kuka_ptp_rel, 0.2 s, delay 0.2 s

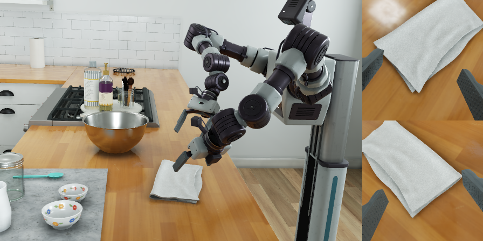R joints 109 10 -106 125 -50 -33 -28, 471 113 1043, 48 52 -71, 74 -67 1, 104. L joints -37 130 -21 92 28 46 -94, 497 405 1033, 28 -63 -72, -91 -41 0, 104. Torso joints 742. Camera 681 1613 1510, -11 -96 -27, -99 10 5

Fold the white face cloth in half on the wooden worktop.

R: PTP_REL {A1 0.05, A2 -0.07, A3 0.05, A4 -0.09, A5 -0.03, A6 0.09, A7 0.03}
